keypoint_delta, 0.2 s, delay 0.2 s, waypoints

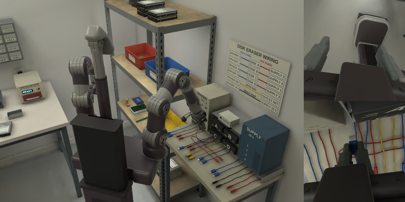R 273 1035 1406, 31 94 16, 45 0 -89, 15. L -358 897 1505, 0 100 0, 95 0 -31, 94. Base. Camera 1138, -2 51 86, 100 4 0

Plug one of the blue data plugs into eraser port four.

R494517537506500489493500515 L500500500499500499500500499 B500500501
